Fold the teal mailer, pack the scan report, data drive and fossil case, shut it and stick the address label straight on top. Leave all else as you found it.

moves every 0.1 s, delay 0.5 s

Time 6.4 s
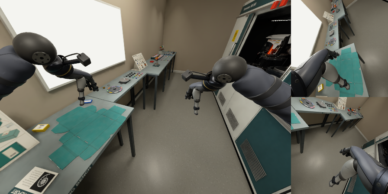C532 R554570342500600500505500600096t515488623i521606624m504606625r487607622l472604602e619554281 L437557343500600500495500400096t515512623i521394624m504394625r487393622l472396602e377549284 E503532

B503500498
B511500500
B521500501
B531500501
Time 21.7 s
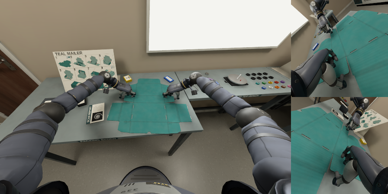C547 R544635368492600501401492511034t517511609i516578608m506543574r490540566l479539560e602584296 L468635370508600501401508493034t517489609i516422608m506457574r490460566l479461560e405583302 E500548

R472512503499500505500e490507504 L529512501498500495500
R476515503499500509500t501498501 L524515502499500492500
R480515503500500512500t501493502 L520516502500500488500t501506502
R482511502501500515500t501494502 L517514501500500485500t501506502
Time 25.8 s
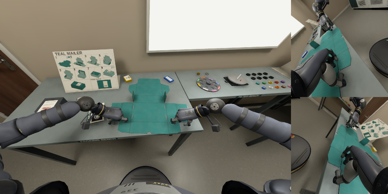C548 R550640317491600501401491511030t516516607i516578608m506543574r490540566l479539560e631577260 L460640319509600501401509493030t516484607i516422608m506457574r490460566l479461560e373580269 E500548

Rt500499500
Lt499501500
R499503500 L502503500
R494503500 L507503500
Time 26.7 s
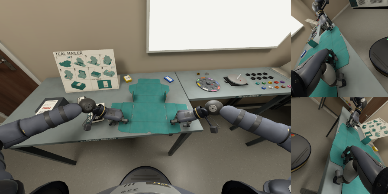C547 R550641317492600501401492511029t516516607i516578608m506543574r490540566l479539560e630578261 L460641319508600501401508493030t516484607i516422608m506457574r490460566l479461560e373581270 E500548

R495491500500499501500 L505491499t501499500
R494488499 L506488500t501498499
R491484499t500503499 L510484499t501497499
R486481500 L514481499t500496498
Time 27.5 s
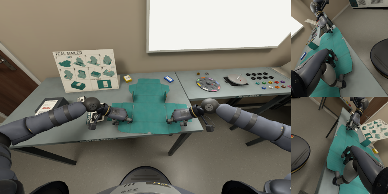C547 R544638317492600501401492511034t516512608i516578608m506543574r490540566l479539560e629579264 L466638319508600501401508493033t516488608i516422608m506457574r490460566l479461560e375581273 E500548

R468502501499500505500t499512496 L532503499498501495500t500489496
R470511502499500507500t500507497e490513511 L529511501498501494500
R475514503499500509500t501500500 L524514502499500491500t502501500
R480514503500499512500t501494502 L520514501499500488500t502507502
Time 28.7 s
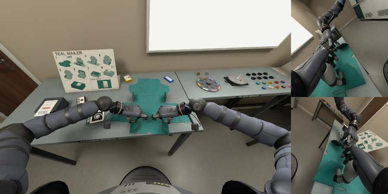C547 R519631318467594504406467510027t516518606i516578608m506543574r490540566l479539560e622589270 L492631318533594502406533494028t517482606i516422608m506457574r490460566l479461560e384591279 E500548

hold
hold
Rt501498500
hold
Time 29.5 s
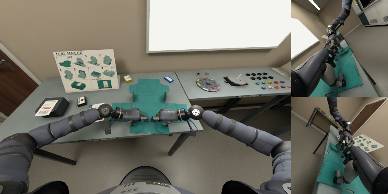C547 R518636318457590505410457510030t515516607i516578608m506543574r490540566l479539560e621593267 L493636319543590503410543494030t516484607i516422608m506457574r490460566l479461560e385596276 E500548

R500483500499500493500 L500483500500500507500
R504473500499500490500 L496473500499501510500
R509469500498499488500e505474514 L491469500499501512500
R517469503498500486500t499501500 L483469504499500514500t500499500
R525473508499500486500 L475473510499500514500
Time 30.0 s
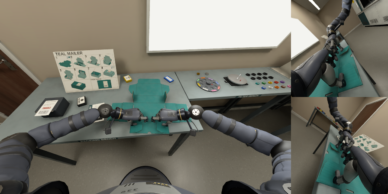C547 R518636318458591505410458510030t516516607i516578608m506543574r490540566l479539560e621592268 L493636318542591503410542494030t516484607i516422608m506457574r490460566l479461560e384594277 E500548

R533485519499500491500 L468486521499500510500
R538498529499500495500 L464498530499500505500
R540505533 L461504535
R540505534500500498500 L461506536500500502500
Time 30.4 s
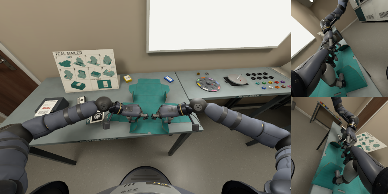C547 R521625318473596503404473510031t517515607i516578608m506543574r490540566l479539560e623582273 L490625318527596502404527494031t516485607i516422608m506457574r490460566l479461560e383584283 E500548

R540506534500500497500 L461506535500500503500
R540505534500500497500 L461505534500500503500
R540505533 L461505535e502496505
R539506533500500498500 L462506535500500502500
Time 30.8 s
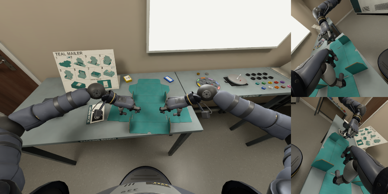C547 R536620327485599502402485511030t516516607i516578608m506543574r490540566l479539560e625577273 L475620328515599501401515494030t516484607i516422608m506457574r490460566l479461560e380579282 E500548

R537510531500500497500 L465509532500500503500
R532514527500500497500e491500514 L470514527
R522520518 L479521519
R511526509 L489527510501500501500
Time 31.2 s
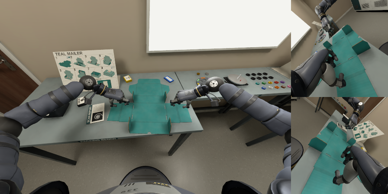C547 R554623342488599501401488511030t516516607i516578608m506543574r490540566l479539560e624578275 L457623344512599500401512493030t516484607i516422608m506457574r490460566l479461560e380578283 E500548

R504529503 L496528503
R501527500 L499526500
R501518499 L500518500500500501500
R500510499 L500510500
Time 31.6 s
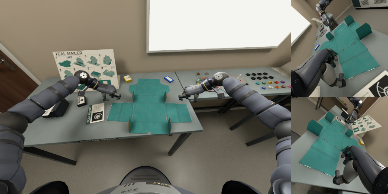C548 R569627354491600501401491511030t516516607i516578608m506543574r490540566l479539560e620578280 L443627357510600500401510493030t516484607i516422608m506457574r490460566l479461560e384579287 E500548

R500507500 L500507500
R499506500 L500507499
R500504500
R500503500 L500503500
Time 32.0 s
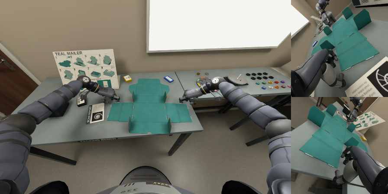C548 R571639356491600501401491511030t516516607i516578608m506543574r490540566l479539560e618583281 L441639358509600500401509494030t516484607i516422608m506457574r490460566l479461560e387583287 E500548

hold
Lt501501500
R499503500 L501503500
R494503500 L506503499e500498501
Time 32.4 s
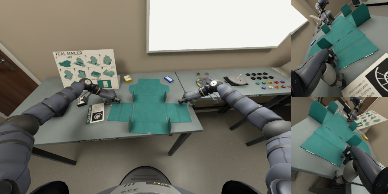C547 R571641356491600501401491511030t516516607i516578608m506543574r490540566l479539560e617584281 L441641359509600501401509494029t515484607i516422608m506457574r490460566l479461560e387584288 E500548

R489503500 L511503499
R487503499 L513503499
R488502499 L513502499
R492499500 L510499499
R494495500t500501499 L507495499
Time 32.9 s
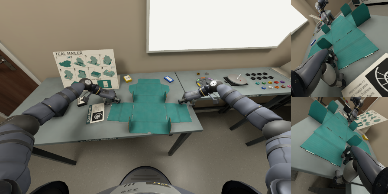C547 R571641356492600502401491511030t516516607i516578608m506543574r490540566l479539560e617584281 L442641359508600501401508494030t516484607i516422608m506457574r490460566l479461560e387584288 E500548

R494492500 L507492499t501497499
R493488499t500504498 L508488499
R489483499 L511483499t500495498
R485480500t500505497e500492505 L515480499t500494497
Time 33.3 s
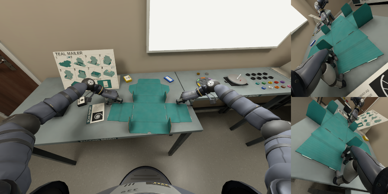C547 R567641356492600501401492511032t515514608i516578608m506543574r490540566l479539560e617584282 L446641359508600501401508493032t516487608i516422608m506457574r490460566l479461560e388583289 E500548

R481480500t501507497e500491505 L519480499t500493496
R477483500t500508496 L523482499t500491496
R473488500t500508496 L527487499t500491495
R471493500t500508496 L529492499t500491496
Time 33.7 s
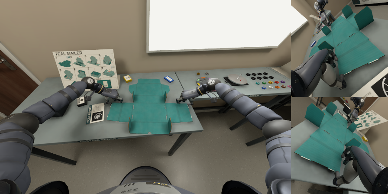C547 R566636356492600501401492511034t516512609i516578608m506543574r490540566l479539560e617582282 L447637358508600501401508494034t516488609i516422608m506457574r490460566l479461560e387582289 E500548

R471500500t500506497 L530500499
R472504501 L528505500t500498498
R474507501t501498500 L525507500t500502500
R478507501t501496501 L521507500t500504502e508502506
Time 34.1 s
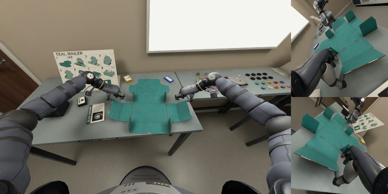C547 R560627357492600502401492511031t516515607i516578608m506543574r490540566l479539560e617579285 L452627359507600502401508493031t516485607i516422608m506457574r490460566l479461560e388579292 E500548

R487507500t501494502 L513506500t499506502e504500503
R498505500t501493502 L503505500t499507502
R511502500t500493502 L489502500t499508502
R521499499t500492502 L479498501t500509502
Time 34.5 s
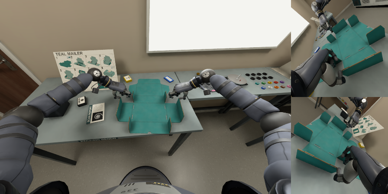C547 R549624357492600502401492511023t516523604i516578608m506543574r490540566l479539560e614579288 L464624358508600501401508494022t516476603i516422608m506457574r490460566l479461560e392579295 E500548

R523490499t500493501 L476490501t500509502
R520480500 L479480501t500506501
R515471500t500499500 L485471501t500501500
R510471498t500501500 L490471499t500498499
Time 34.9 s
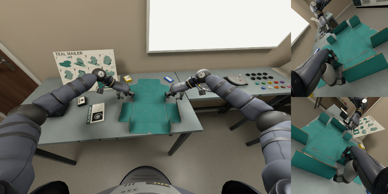C547 R547624357491600502401491511026t516520606i516578608m506543574r490540566l479539560e613580288 L466624358508600501401508494025t516479605i516422608m506457574r490460566l479461560e392578296 E500548

R505482499t500502500 L496482499t500497499
L499494500
hold
hold
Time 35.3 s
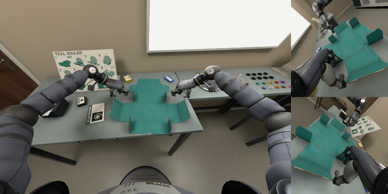C548 R556616356491600501401491511032t516514607i516578608m506543574r490540566l479539560e617576285 L457616358509600501401509494033t516487608i516422608m506457574r490460566l479461560e388575292 E500548

hold
Rt501498503i500503505m500500504r500500501
Rt502491512i501512514m499505522r500498512l500499504
R500500500t501482516i502522516m498528544r498512541l500500525
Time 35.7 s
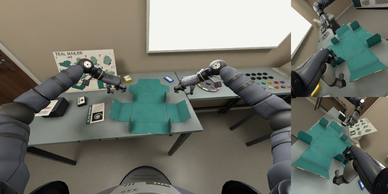C548 R557611356491600501401491511030t516516607i516578608m506543574r490540566l479539560e618574285 L456611358509600501401509494030t516484607i516422608m506457574r490460566l479461560e387573292 E500548

Rt497478511i504522509m499552543r495539553l497523546
Rt499482504i502513502m499551526r497565539l492558539
Rt499490500i503505500m500533507r500548516l491563515
Rt500495499m500517500r502525500l496541496
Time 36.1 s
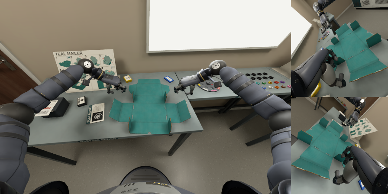C547 R557611356491600501401491511035t517513612i516583615m505543582r490539569l479539561e618574285 L456611358509600501401509494030t516484607i516422608m506457574r490460566l479461560e387573293 E500548

Rr501512498l501513495
Rl501504498
Rt499509501i500496501m500495500r500498499l500499500 L501500500
R498500501499499500500t499517501i500488501m500488500r500489499l500493504e498497504 L506500497
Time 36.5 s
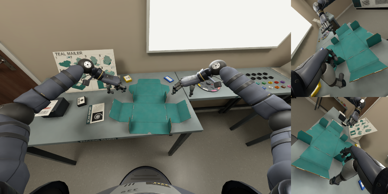C547 R557611356491600501401491511096t516489623i519606624m504598626r487595624l472589609e618574285 L456612358509600501401509494030t516484607i516422608m506457574r490460566l479461560e387573292 E500548

R496500502498499499500t500516501i500489500m500488500 L511501494
R493500503497499499500t500513500i500492499m500488500r500489500 L517502492500500501500e501497502
R492501504497499499500t500514500i500491499m500488500r500487500l500493503 L522503490500500502500e504497505
R491501505496498499500t500514500i500488500m500488500r500488500l500492503 L527503488500500502500
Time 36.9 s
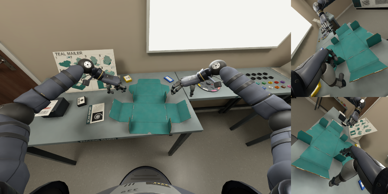C548 R557611356491600501401491511096t515490623i521604625m504605625r488605622l472603603e618574285 L456612358509600500401509494030t516484607i516422608m506457574r490460566l479461560e387573292 E500548

R490500506495498499500t500513500i501488500m500488500r500488500l500491502 L530503486500500502500
R488500507495497499500t500510500i501488500m500488500r500488500l501487501 L530504486500500502500
R487501507495497499500t500508500i500488500m500488500r500488500l500489500 L530503486500500502500
R486501507494497499500t500506500i500488500m500490500r500490500l500490499 L530503486
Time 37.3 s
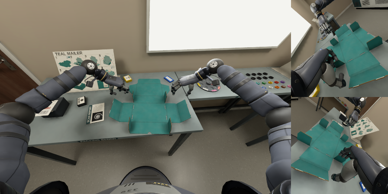C548 R554612357492600497401493510065t515510624i520590625m504588625r488589622l472595607e615573289 L463612355507600501400507494030t516484607i516422608m506457574r490460566l479461560e388573294 E500548

R486500507494497499500t501508498i500495499m500498499r500495500l500491500 L530504486500500502500
R485501507494497498500t500501500i500498500m500497500r500498500l500499500 L530506487
R485501507494498498500t500506498i500496499m500497499r500498500l500495500 L529509487500500501500e514500510
R486501507494498498500t502519494i499488497m500493498 L525516489500500501500e514504508
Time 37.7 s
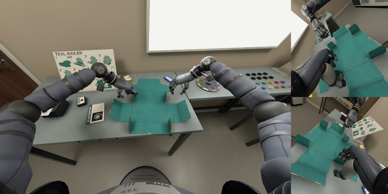C548 R550612359494599489400495506035t515524624i521573625m504573625r488573622l473579610e608573295 L476614348504600500400504494030t516484607i516422608m506457574r490460566l479461560e392574297 E500548

R487501507494497499500t500502500i500499500m500499500 L520522492500500501500
R487501507495497499500t501510497i500495499m500497499 L513529495
R488503506495498499500t499487504i500506502m500502502 L508531498
R491505505496498499500t499490503 L505531499500500500500
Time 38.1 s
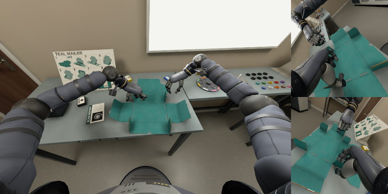C548 R543612362497598479400497502023t515529624i521567625m504567625r488568622l472573609e598572303 L489617343501600500400501494030t516484607i516422608m506457574r490460566l479461560e398575301 E500548

R493507504497498499500 L505528499
R495508502 L504523500
R497509501499500499500 L502518500
R499510501 L501513500
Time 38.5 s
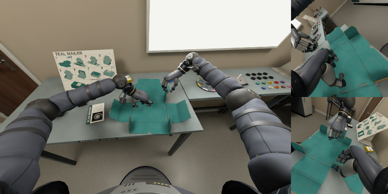C548 R538613365499596471400499499009t516539621i521561624m504564624r488566622l472569609e588571309 L495628340500600500400500494030t516484607i516422608m506457574r490460566l479461560e403580302 E500548

R499510500 L501510499
R500510500 L500508500
R500510500 L500508500
R500510500 L500511500
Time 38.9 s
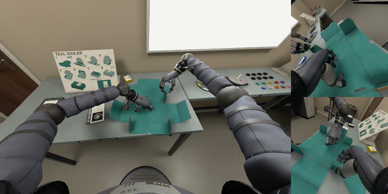C548 R536617366501595468400500497023t515528625i521566625m504565626r488566622l472569609e582571311 L497639340500600500400500494030t516484607i516422608m506457574r490460566l479461560e405585301 E500548

R500511501 L500514500
R501510502 L500518500
R501509503 L500521500
hold
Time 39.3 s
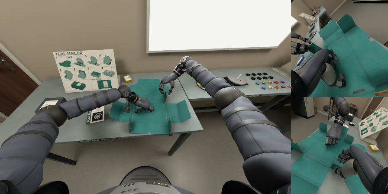C547 R536621366501595468400500497023t515528625i521566625m504565626r488566622l472569609e580573312 L497641341500600500400500493030t516484607i516423607m506457574r490460566l479461560e406587301 E500548

L500521500
Li500500501
hold
hold
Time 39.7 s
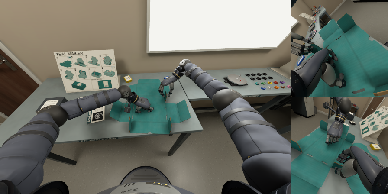C547 R536625367501595468400501497023t515528625i521566625m504565626r488566622l472569609e580575312 L498642342500600501400500493029t516484607i516422607m506457574r490460566l479461560e407587302 E500548

hold
R501503504 Lt500501501
R502504506
R502504507 Li499500502
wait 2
Li499499502
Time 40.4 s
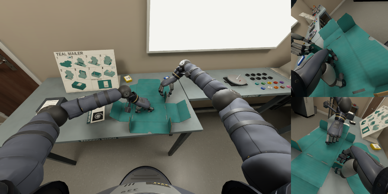C547 R536625367501595468400501497023t515528625i521566625m504565626r488566622l472569609e580575312 L498642342499600502400500493030t516484607i516422607m506457574r490460566l479461560e407587302 E500548

hold
hold
hold
R500503503t500506500i500495500m500494500r500495500l500495500
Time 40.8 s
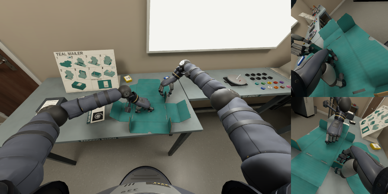C547 R536625368501595468400501497023t515528625i521566625m504565626r488566622l472569609e578575313 L498642342500600502400500493030t516484607i516423607m506457574r490460566l479461560e407587302 E500548

Li499498502
Rt500506500i500495500m500494500r500495500l500495500 Lt500500501
Rt500505500i500495500m500494500r500495500l500495500
Rt500505500i500495500m500494500r500495500l500495500
Rt500505500i500495500m500494500r500495500l500495500
Rt500505500i500495500m500494499r500495500l501495500
Ri500495500r500495500l501495500
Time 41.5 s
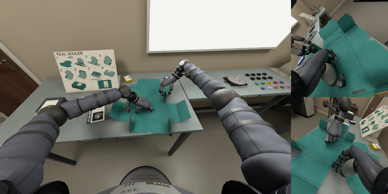C547 R536625367501595468400501497012t515534625i521561625m504560626r488561622l472564609e578575313 L498642342500600502400500493030t516484607i516423607m506457574r490460566l479461560e407587302 E500548

Rt500506498i500498499m500497498r500493500l500493500
Rt502520492i500492496m500494497
Rt504532484i499486493m500491495r500496498l500496500
Rt505535481i499484492m501490494r501493497
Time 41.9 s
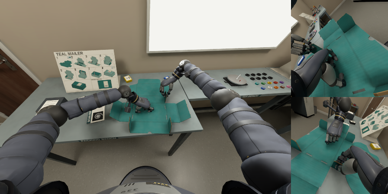C547 R536625367501595468400501497001t515538625i521555626m504553626r488555622l472557609e578575313 L498642342500600502400500493030t516484607i516422607m506457574r490460566l479461560e407587302 E500548

R502502503501500500500i499484492m501489494 Li499498503
R502502501504500501500r501493497
R502502498508500501500e529503488
R502501494513500500500t503535482m501491495 Lt500501501e501505498
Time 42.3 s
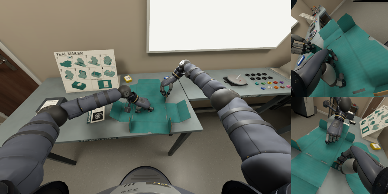C547 R536625367501595468400500497000t515540624i521553625m504553626r487552623l472551609e578575313 L498642342500600502400500493030t516484607i516422607m506457574r490460566l479461560e407587302 E500548

R501501491515500501500
R501502490516500501500
R501503490517500501500 Li499497502
R501504489518500501500
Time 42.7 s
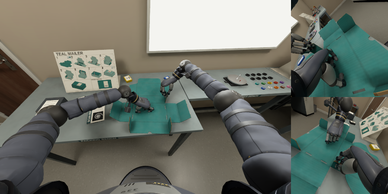C547 R536625367501597475400500497000t517539625i527551624m504551625r487550622l472550609e585576310 L498641342500600501400500493030t516484607i516422607m506457574r490460566l479461560e407587302 E500548

R501505488517500501500i493485492r502493497
R500507487514500501500
R500508486512499501500
R500510486509499501500i499485493r501492496 Li499496502
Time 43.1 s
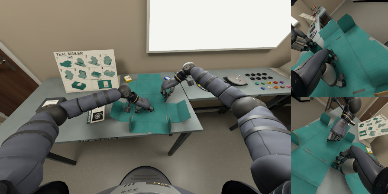C547 R536624363501600500400501497000t517539625i527551624m504551625r487550622l472550609e601578301 L498641342500600502400500493030t516484607i516423608m506457574r490460566l479461560e406586302 E500548

R501512486506500501500
R501515486503500500500
R501517486501500500500t505535481i494484492
R501519488t505536481i492483492m501492497l501498499
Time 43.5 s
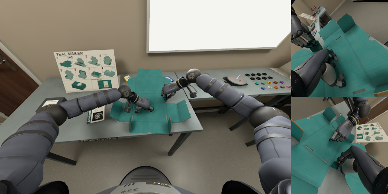C547 R536624358500597524400500497000t514540624i520552624m504552625r488551623l472550609e611580292 L498642342500600502400500493030t516484607i516423607m506457574r490460566l479461560e406586302 E500548

R502521489
R503523491t509535481i499485493r502492496
R503525492i498484492
R503526495e501504496
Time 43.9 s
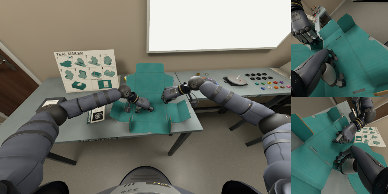C547 R535626353499594533400500496000t514539625i525552624m504551624r487550622l472550610e616581286 L498642342500600502400500493030t516484607i516422607m506457574r490460566l479461560e406586303 E500548

R504524498
Rt510535481i503487494r502494497l499499500 Lt500501501
R505513503 Li499497503
hold
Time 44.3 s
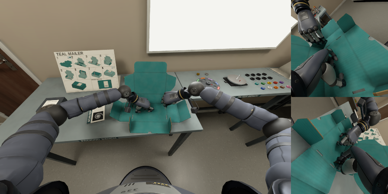C547 R535631348498594534400500496000t512540624i520553625m505552625r487550621l473550609e618583284 L498642342500600502400500493029t516484607i516422607m506457574r490460566l479461560e407586303 E500548

R504511504t509534482i501484493m500491495r501495497l498499500 Lt499501501
hold
R504509504t505520492i501490496m500494497r500497499l499500500
R504507504t500502499i501499499m500499500r500499500l501500500 Lt499502501
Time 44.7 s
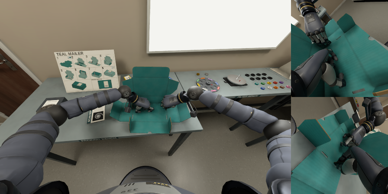C547 R535634347498594534400500495000t513541624i518554625m505552626r488550621l473550609e618583283 L498642342500600502400500493029t516484607i516422607m506457574r490460566l479461560e407587303 E500548

R504505504t500499500i501501500m500501500r500501501l500501500
R503503504t500498500i500503500m500503500r500502500l500502500
R503496504t501498500i500504500m501504500r500504500l500503500 Lt498501501
R502485504t501494500i500507500m501509500r500508500l501508499
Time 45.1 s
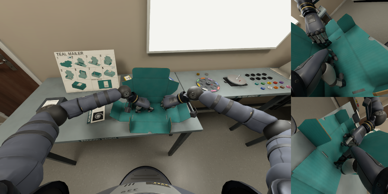C547 R535635347499594533400500496000t513541624i517554625m505553625r488551621l471550610e618583283 L498642342501600502400501493029t516484607i516422607m506457574r490460566l479461560e407587303 E500548

R501471504t501489500i501509501m500510500r500513500l501516500 Li499495503
R500460504t501491500m499508500r500510500l500511500
R500459496i501504500l500508500 Li499495502
R501468480501500500500i502502500l500504500
